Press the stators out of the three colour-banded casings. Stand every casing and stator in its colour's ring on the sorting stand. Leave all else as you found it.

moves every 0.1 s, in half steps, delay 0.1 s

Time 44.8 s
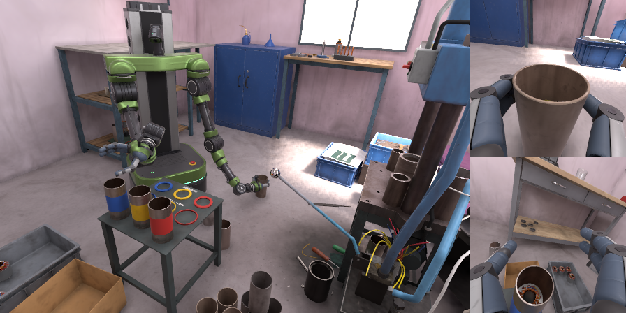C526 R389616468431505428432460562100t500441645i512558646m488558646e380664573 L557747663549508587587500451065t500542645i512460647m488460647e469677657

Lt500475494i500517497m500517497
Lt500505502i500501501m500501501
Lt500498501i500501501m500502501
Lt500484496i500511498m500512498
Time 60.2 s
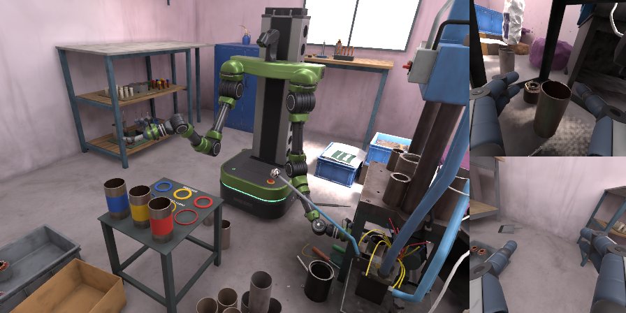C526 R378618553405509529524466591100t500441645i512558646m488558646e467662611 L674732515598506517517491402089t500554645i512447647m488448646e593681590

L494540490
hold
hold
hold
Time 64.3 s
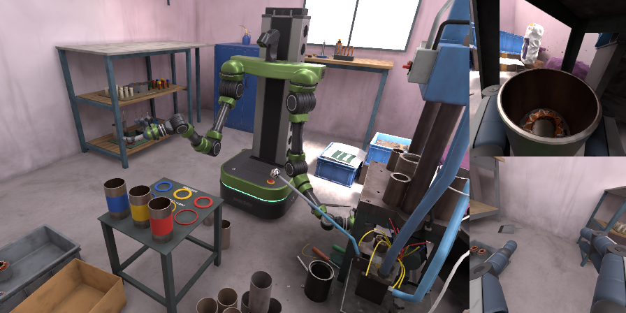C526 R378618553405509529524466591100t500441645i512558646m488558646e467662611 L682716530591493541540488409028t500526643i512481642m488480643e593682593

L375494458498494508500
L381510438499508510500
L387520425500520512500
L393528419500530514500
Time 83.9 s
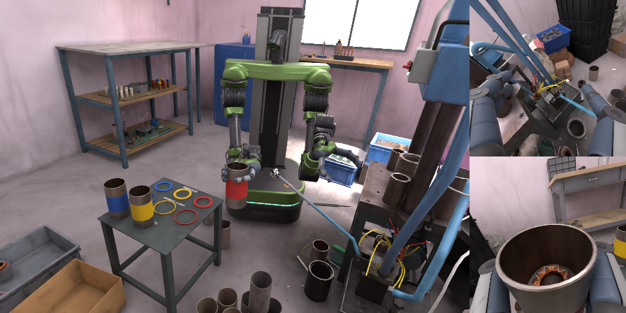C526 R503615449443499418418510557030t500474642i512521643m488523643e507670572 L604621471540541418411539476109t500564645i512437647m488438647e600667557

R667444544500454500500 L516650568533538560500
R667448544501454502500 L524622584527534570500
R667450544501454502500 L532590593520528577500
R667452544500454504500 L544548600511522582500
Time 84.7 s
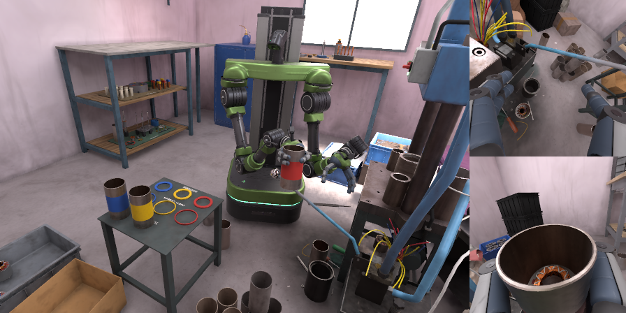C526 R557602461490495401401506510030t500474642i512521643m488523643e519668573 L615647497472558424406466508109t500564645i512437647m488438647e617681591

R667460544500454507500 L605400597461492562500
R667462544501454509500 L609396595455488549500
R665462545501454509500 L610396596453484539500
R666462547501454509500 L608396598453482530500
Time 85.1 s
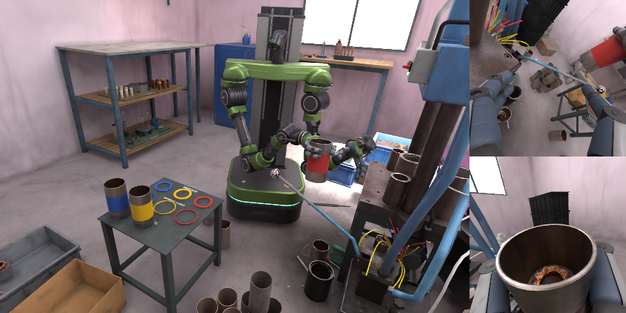C526 R585597468515494401401502485030t500474642i512521643m488523643e527665571 L631632512460529413423438514109t500564645i512437647m488438647e617682600

R665462548501454509500 L607398600452480521500
R666462550499454510500 L605400604451478512500
R666462550498454508500 L605404607453476504500
R665462553498456508500 L602406611455474495500
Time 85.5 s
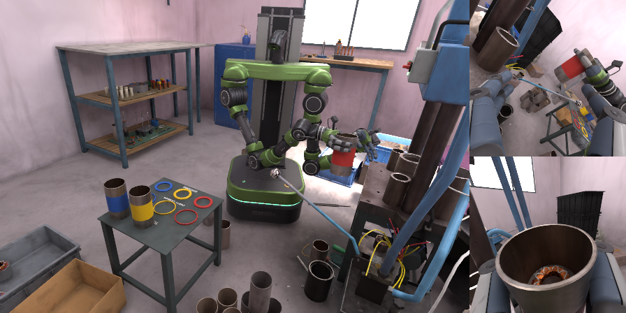C526 R612593475539494408408496461030t500474642i512521643m488522643e536658568 L649615528468502405429433523109t500564645i512437647m488438647e619682603

R666464554498456508500 L602406613455472485500
R665464557498458508500 L600406614460468471500
R664464558498458508500 L600408612468466456500
R663462561500460507500 L596414593485466441500
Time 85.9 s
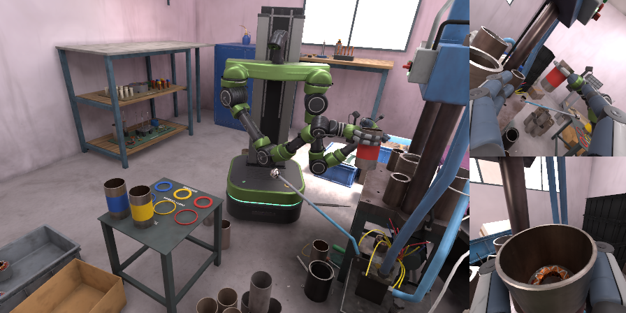C526 R640589483559493420420492441030t500474642i512521643m488522643e547650565 L666601545482481403420445525109t500564645i512437647m488438647e627681604

R661464562500462507500 L593422569501468431500
R661464565499464506500 L588434535521472428500
R660468567499464506500 L582446510535476431500
R659472573499466506500 L568460495540480444500
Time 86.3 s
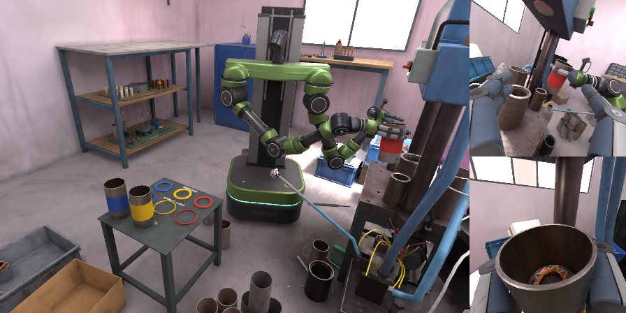C526 R667585492575494434433489426030t500474642i512520643m488522643e558637564 L682589555493487401403478510109t500564645i512437647m488438647e650673608

R654478573500470507500 L553472490538484460500
R635484569500476507500 L532482494526488477500
R610488559498482508500
R579494547498488508500
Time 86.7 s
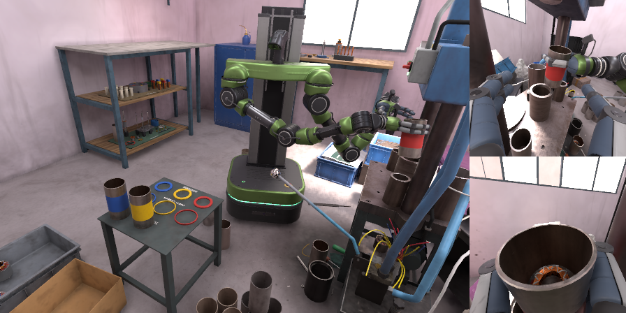C526 R691584503584494446446487417030t500474642i512520643m488522643e570621565 L691586554500506400400499500109t500564645i512437647m488438647e670660609

R556496536
R531494523499496506500
hold
R503488505500498504500
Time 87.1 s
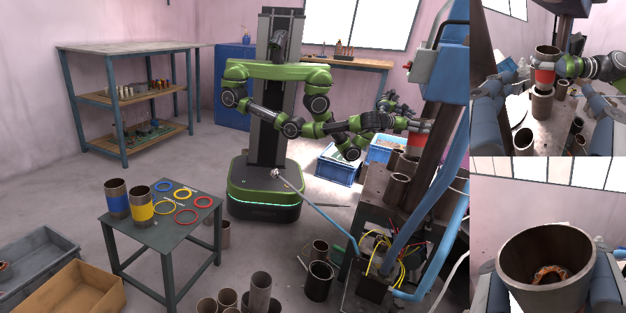C526 R701585509586495450450485415030t500474642i512520643m488522643e575611567 L691586553501507400400500499109t500564645i512437647m488438647e671659609

hold
hold
R497490502 L499496503
hold
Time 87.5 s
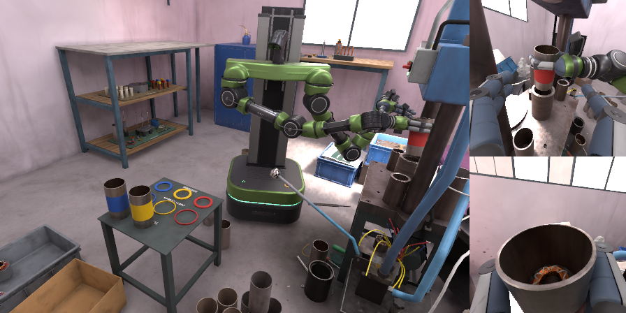C526 R701584509587495451450485414030t500474642i512520643m488522643e575610567 L691586553501507400400500499109t500564645i512437647m488438647e671659609

R497492502501500506500
R500500500505500508500
R503510498508502509500
R503516498
R502516499506500506500
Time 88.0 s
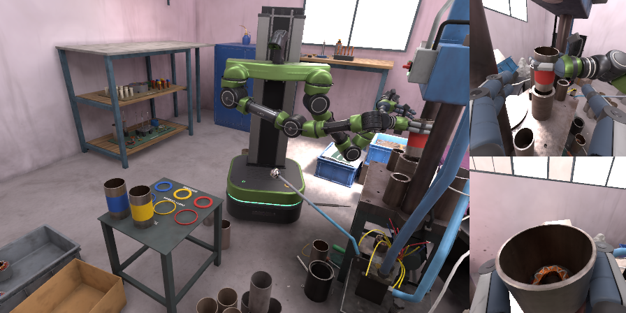C526 R702586508587498450450486414030t500474642i512520643m488522643e575609567 L691586553501507400400500499109t500564645i512437647m488438647e671659609

R499512503
R498506504
R498502508500500504500
R497498511
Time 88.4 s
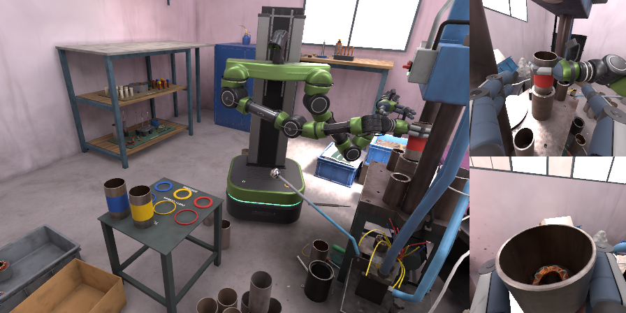C526 R702590508587500450451488414030t500474642i512520643m488522643e575609567 L691586553501507400400500499109t500564645i512437647m488438647e671659609

R499500510503500505500
R500502507508500505500
R498502497517500504500
R497502488521500503500
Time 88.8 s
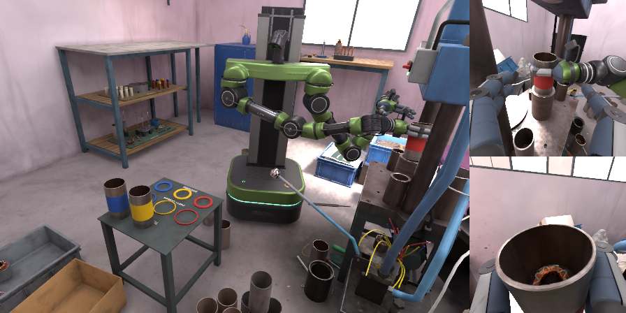C526 R702591509587501450451488414030t500474642i512520643m488522643e575610568 L691586553501507400400500499109t500564645i512437647m488438647e671659609

R496498482523500502500
R497498483522502501500
R497500483518502503500
R497500488514500503500
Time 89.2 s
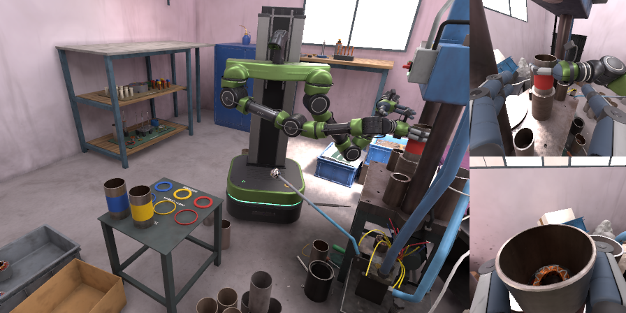C526 R702593506587506450450499413030t500474642i512520643m488522643e575608566 L691586553501507400400500499109t500564645i512437647m488438647e671659609

hold
hold
hold
hold
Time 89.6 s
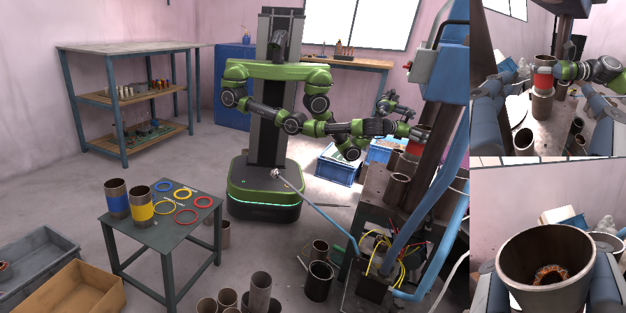C526 R702593504587508451451503413030t500474642i512520643m488522643e575605565 L691586553501507400400500499109t500564645i512437647m488438647e671659609

R498500501500500500500t500522492i500487497m500485496
Rt500508498i500496499m500495499
Rt500499500i500501500m500501500
Rt500498500i500502500m500502500
Rt500498500i500502500m500502500
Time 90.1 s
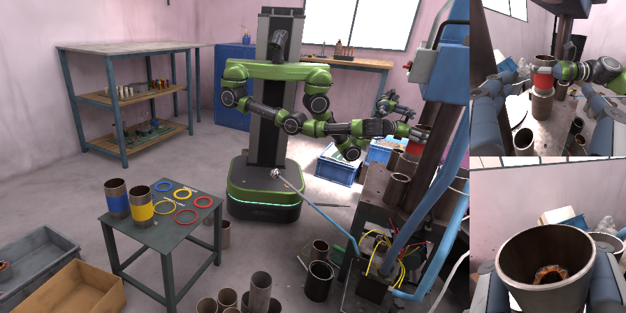C526 R702593504587507451451503413033t500472643i512522643m488523643e575605565 L691586554501507400400500499109t500564645i512437647m488438647e671659609

R499502503501500502500t500497500i500503500m500503500
Rt500486502i500517503m500516502
Rt500482502i500522503m500520502
Rt500487502i500523502m500520502
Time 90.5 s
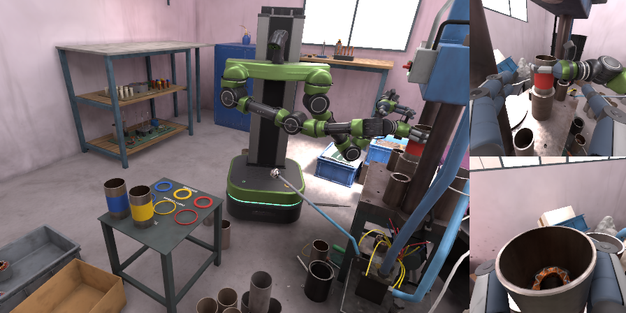C526 R702593504587507451451503413043t500467643i512527644m488529644e575604565 L691586554501507400400500499109t500564645i512437647m488438647e671659609

Rt500496501i500514501m500508501 L498498501
R497500502i500502501m500501501
Ri500496500
Rm500498500
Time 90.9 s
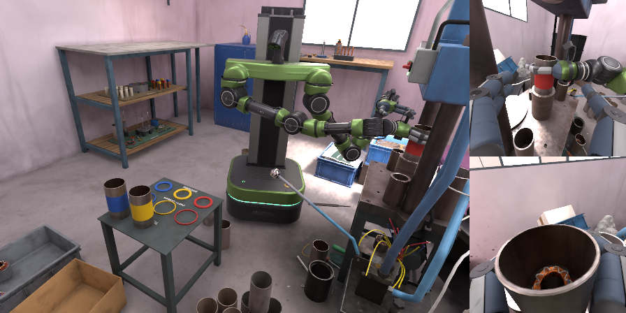C526 R702594504587508451451503413074t500455645i512548646m488545646e575604565 L691586554501507400400500499109t500564645i512437647m488438647e671659609

hold
Rm500499500
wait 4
R495498503
hold
hold
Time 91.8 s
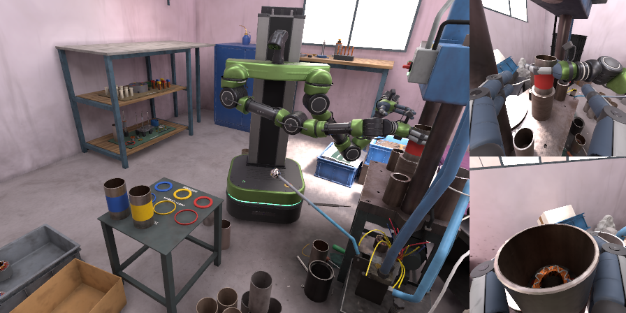C526 R702594504587508451451503413070t500456645i512544646m488543647e575604565 L691586553501507400400500499109t500564645i512437647m488438647e671659609

hold
hold
R496496505t500492500i500507500m500508500
R494496506
R488496507
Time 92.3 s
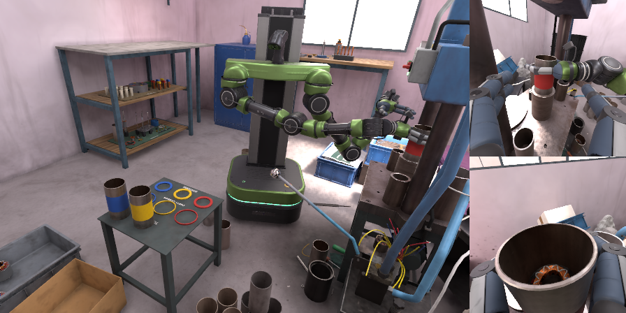C526 R702594504587508451451503413072t500455645i512544646m488544647e575605565 L691586553501507400400500499109t500564645i512437647m488438647e671659609

R485496510i500503500
R474494514
R460494523
R435488536
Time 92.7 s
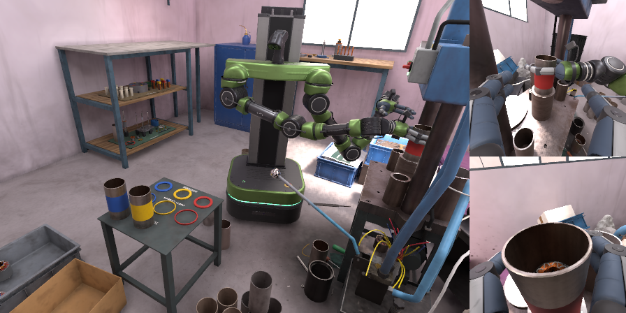C526 R700593506587508451451503413085t500448645i512550646m488551647e574610566 L691586553501507400400500499109t500564645i512437647m488438647e671659609

R410484549
R387486557498504501500
R376502551496508505500
R381538525495518510500
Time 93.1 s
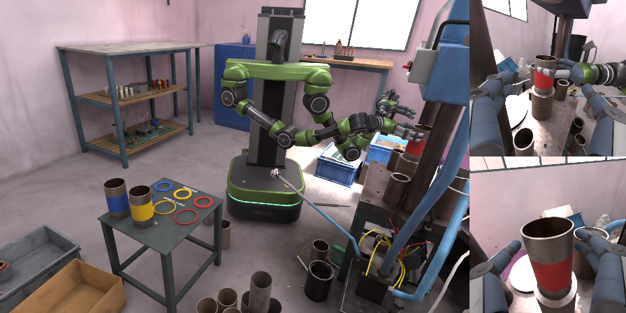C526 R688592512587508451450503413085t500448645i512550646m488551647e568628568 L691586553501507400400500499109t500564645i512437647m488438647e671659609

R393576491494528513500
R404602459495542510500
R411612437495552503500
R418614426498556497500
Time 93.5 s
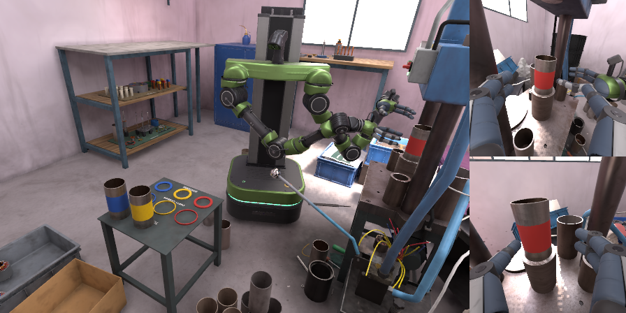C526 R670601513579512440440497420085t500448645i512550646m488551647e559645574 L691586553501507400400500499109t500564645i512437647m488438647e671659609

R428612422500556493500
R445600431503548493500
R461584444502536496500
R479554466
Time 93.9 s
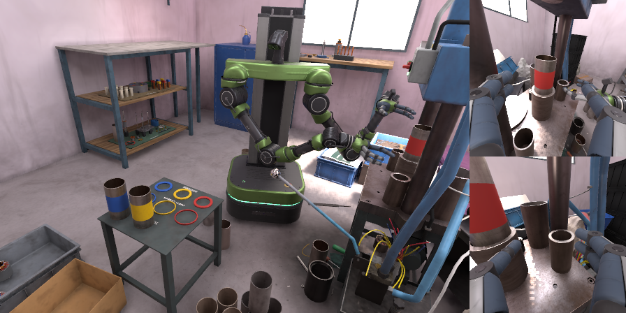C526 R658619500558510419419499442085t500448645i512551646m488551647e551657579 L691586553501507400400500499109t500564645i512437647m488438647e671659609

hold
hold
hold
hold
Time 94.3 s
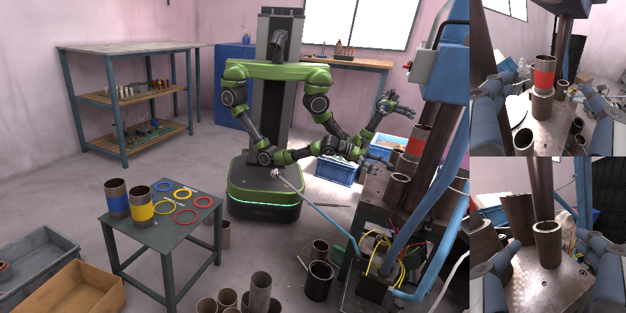C526 R655626496551510414414500449085t500448645i512551646m488551647e549659581 L691586553501507400400500499109t500564645i512437647m488438647e671659609

R498498501
hold
hold
hold
R500498500
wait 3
R511504484
R523512465
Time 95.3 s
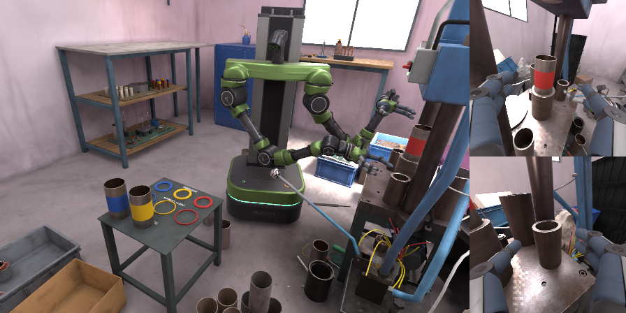C526 R655626496551510414414499449085t500448645i512551646m488551647e549658580 L691586553501507400400500499109t500564645i512437647m488438647e671659609

R534518448
R537520442
R534518446
R531516452
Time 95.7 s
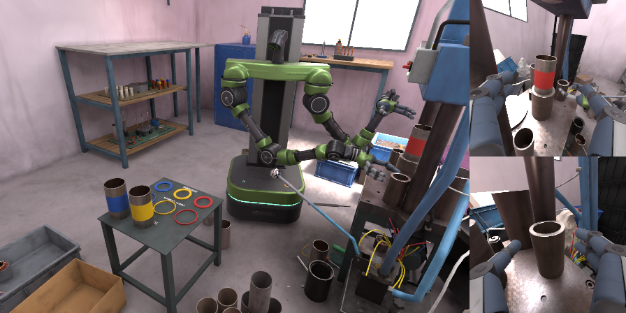C526 R660629488551510414414499449085t500448645i512551646m488551647e552654577 L691586553501507400400500499109t500564645i512437647m488438647e671659609

R524512464
R518508472
hold
hold
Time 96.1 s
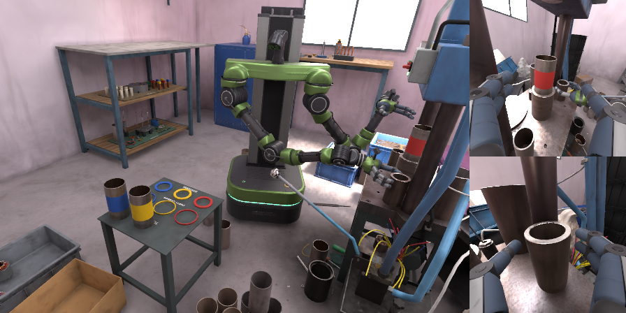C526 R664631482551510414414499449085t500448645i512551646m488551647e555648573 L691586553501507400400500499109t500564645i512437647m488438647e671659609

hold
Rt500504500i500495500m500496500
Rt500505500m500495500
Rt500505500i500494500m500495500
Rt500505500i500494500m500495500
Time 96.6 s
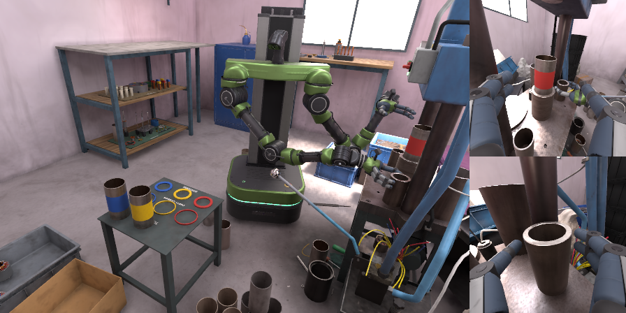C526 R664632481551510414414500449080t500451645i512548646m488548647e556647572 L691586553501507400400500499109t500564645i512437647m488438647e671659609

Rt500505500i500495500m500495500
Rt500505500i500495500m500495500
Rt500505500i500495500m500495500
Rt500505500i500499500m500495500
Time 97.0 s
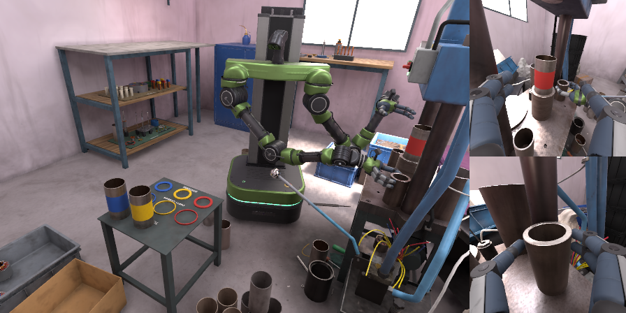C526 R664632481551510414414499449069t500456645i512543646m488543646e556647572 L691586553501507400400500499109t500564645i512437647m488438647e671659609

Rt500501500m500499500
Rt500513498i500490499m500490499
Rt500527494i500478497m500480497
Rt500537489i500470494m500470494
hold
Rt500536488i500469493m500469493
hold
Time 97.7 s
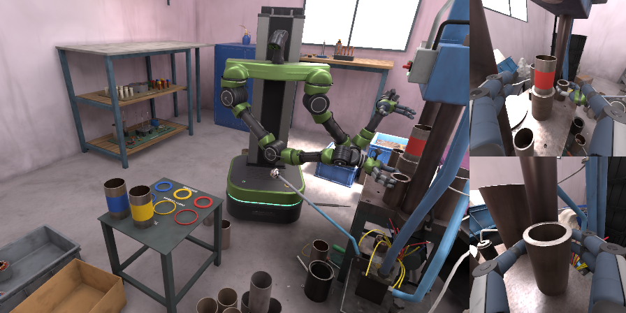C526 R665632481550510414414499449062t500461645i512541646m488540646e556647572 L691586553501507400400500499109t500564645i512437647m488438647e671659609

hold
R498486501
R499472503
R499446506
R498418515500494500500
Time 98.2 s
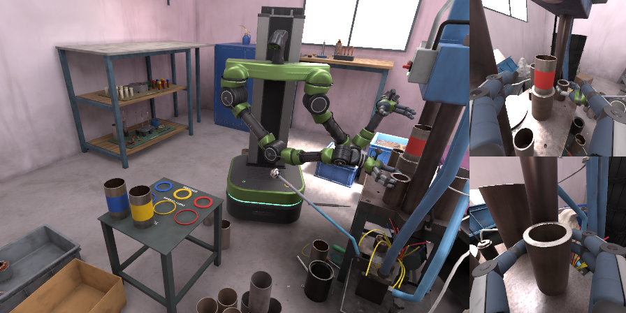C526 R665631481551512415414499449062t500462644i512541646m488540646e556647572 L691586553501507400400500499109t500564645i512437647m488438647e671659609

R490386541501482502500
R480370567500468504500
R473366581498462504500
R467360582491460501500
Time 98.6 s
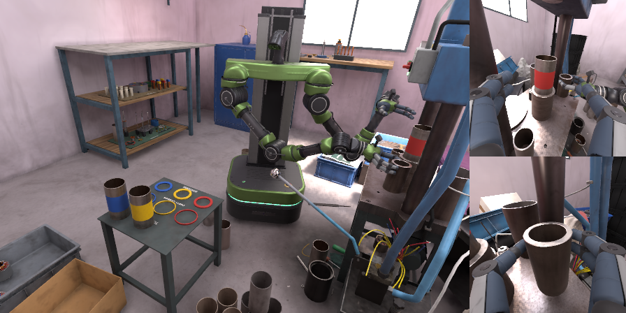C526 R664616487559514420420499440062t500462644i512541646m488540646e557646571 L691586553501507400400500499109t500564645i512437647m488438647e671659609

R467354575486466497500
R470350568483470492500
R478348563482474490500
R489346559482476486500
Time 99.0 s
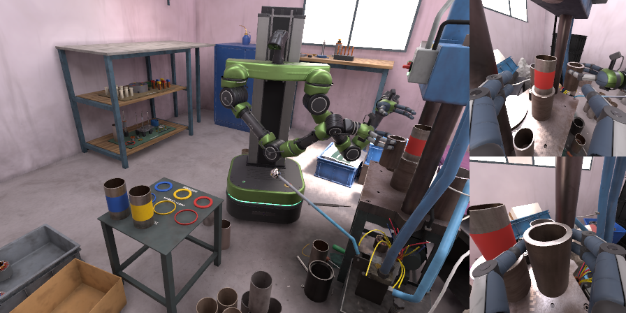C526 R659595499573508432432495427062t500462644i512541646m488540646e556644568 L691586553501507400400500499109t500564645i512437647m488438647e671659609

R507348560486478485500
R525352560489480483500
R549362564495480484500
R571378564499480487500
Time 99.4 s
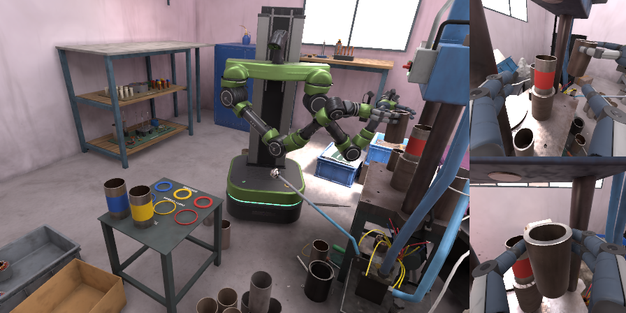C526 R661572508581498441441495419062t500462644i512541646m488540646e560636565 L691586553501507400400500499109t500564645i512437647m488438647e671659609

R593406550504482491500
R609434531506484494500
R605462503
R593482482
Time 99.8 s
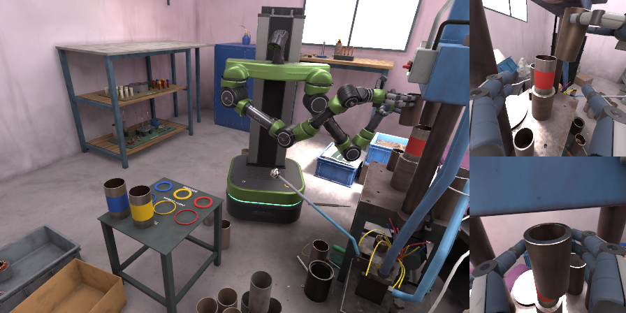C526 R677558515586495449449499414062t500462644i512541646m488540646e569622565 L691586553501507400400500499109t500564645i512437647m488438647e671659609

R570492475
R547494478
R525494487499500498500
R510492494
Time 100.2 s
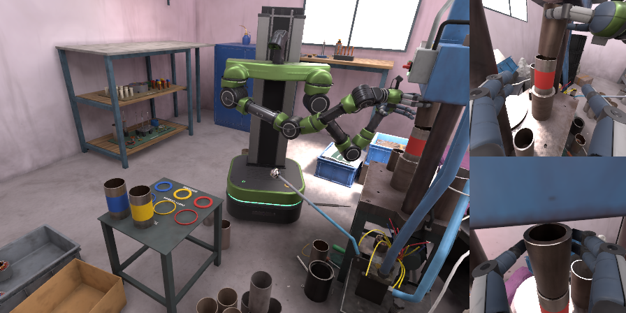C526 R689558512587496450450500413062t500462644i512541646m488541646e573610565 L691586553501507400400500499109t500564645i512437647m488438647e671659609

hold
hold
hold
hold
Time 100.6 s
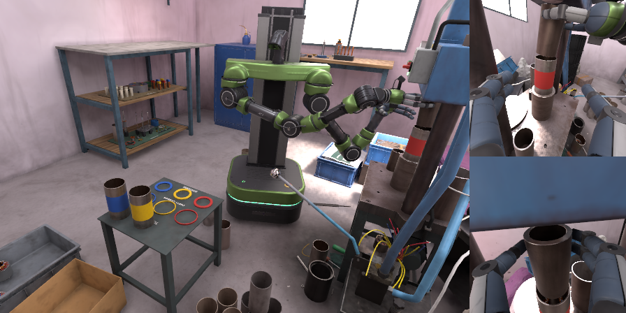C526 R690558511587495450450500413062t500462644i512541646m488541646e574608565 L691586553501507400400500499109t500564645i512437647m488438647e671659609

hold
R495492503
R494490506
hold
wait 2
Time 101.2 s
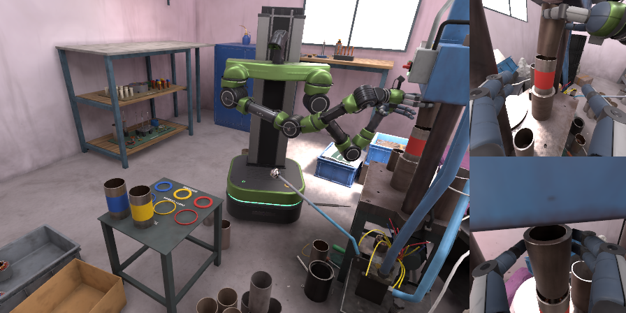C526 R689557511587495450450500413062t500462644i512541646m488541646e574609565 L691586553501507400400500499109t500564645i512437647m488438647e671659609

R497492502
hold
R497494502498500497500
R499500503497500495500
R499508503495500492500
R498512504
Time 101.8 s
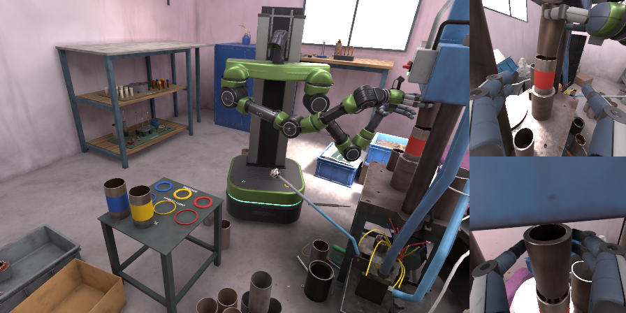C526 R689558511587495450450500413062t500462644i512541646m488541646e574609565 L691586553501507400400500499109t500564645i512437647m488438647e671659609

R496510505
R494504506
R493502507
R493498507501500502500
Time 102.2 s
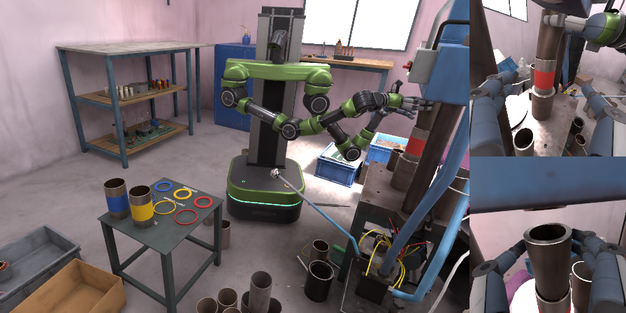C526 R689560511587492451450500413062t500462644i512541646m488541646e573612565 L691586553501507400400500499109t500564645i512437647m488438647e671659609

R493498504503500505500
R500496500507500512500
R505496497509500518500
R511498495510500520500
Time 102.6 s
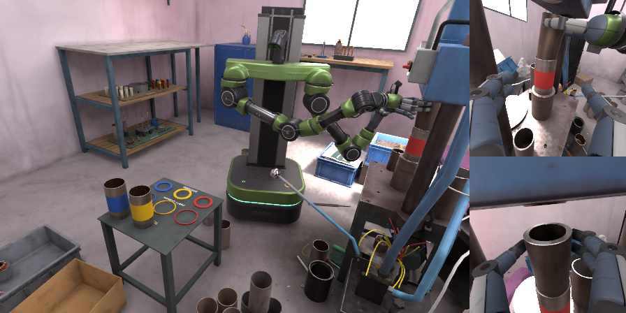C526 R689562512587495450450500413062t500462644i512541646m488541646e573613565 L691586553501507400400500499109t500564645i512437647m488438647e671659609

R513502494510500520500
hold
R503498501
hold
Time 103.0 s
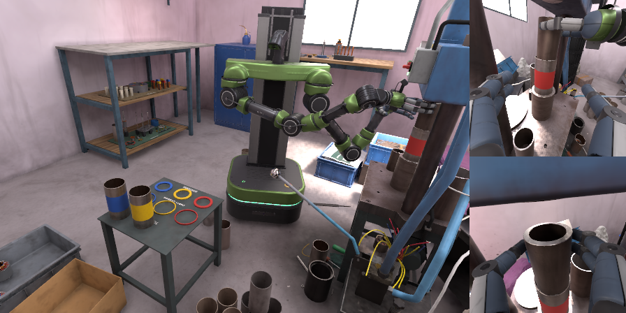C526 R691564510587507451450500413062t500462644i512541646m488541646e574606565 L691586553501507400400500499109t500564645i512437647m488438647e671659609

hold
R498492504500500500500
hold
hold
